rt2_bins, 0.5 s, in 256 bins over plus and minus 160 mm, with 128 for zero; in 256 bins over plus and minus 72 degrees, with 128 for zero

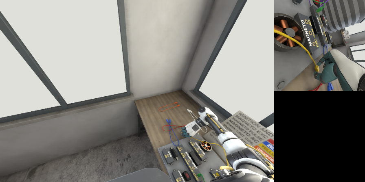R 327 -484 19, 37 20 -91, -47 88 0, 12, tips 15 28 124, 15 66 126, 7 44 74, -10 40 66, -21 39 59. Base. Camera 84 -41 739, 75 -19 -63, -25 -97 -1

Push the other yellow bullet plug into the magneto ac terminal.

0 128 128 128 128 128 128 254 128 133 128 129 122 128 128 128 128 128 128 128 128 128 128 128 128 128
